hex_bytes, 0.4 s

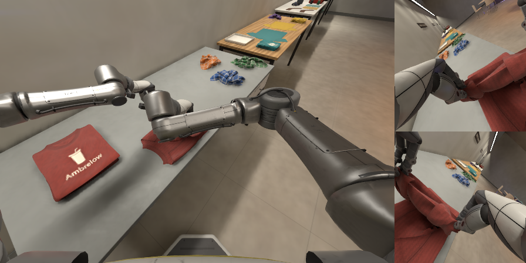R -60 460 464, 7 99 13, 47 -14 87, 0, tips 17 41 135, 18 57 136, 5 53 136, -11 51 132. L -223 461 590, 8 99 12, -57 14 -81, 2, tips 17 -39 135, 25 -56 136, 6 -58 137, -11 -52 132. Base. Head 0 49. Camera 1444, 0 75 66, 100 0 0

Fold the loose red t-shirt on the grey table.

8037EB7F2800800800FFF8008008008008008008008008008008008008008157F2800800800FFF8008008008008008008008008008008008008057FC7FF800800
